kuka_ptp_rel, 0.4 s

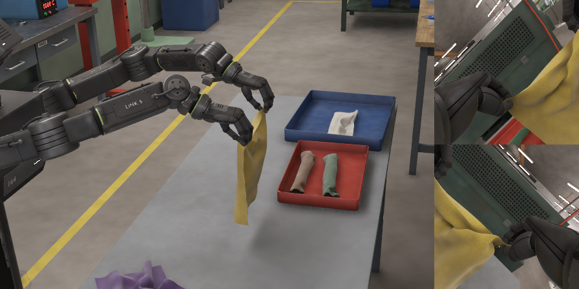R joints 110 -2 -97 43 71 -53 46, 736 52 1140, 36 6 -93, 92 16 36, 0, tips 14 37 102, 18 50 105, 3 49 105, -10 46 102, -23 48 92. L joints 112 39 -101 65 83 -45 24, 735 256 1138, 36 -5 -93, -92 13 -36, 0, tips 13 -38 102, 17 -49 105, 3 -48 104, -11 -44 102, -23 -46 92. Torso joints 659. Base. Camera 1126 -1219 1757, -30 85 -43, 95 31 -5

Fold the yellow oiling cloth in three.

R: PTP_REL {A1 -2.09, A2 0.82, A3 1.88, A4 1.91, A5 -5.08, A6 0.99, A7 2.01}
L: PTP_REL {A1 -0.74, A2 0.74, A3 -0.91, A4 0.98, A5 -1.43, A6 2.61, A7 1.34}
SET_torso({t1 -1.1})
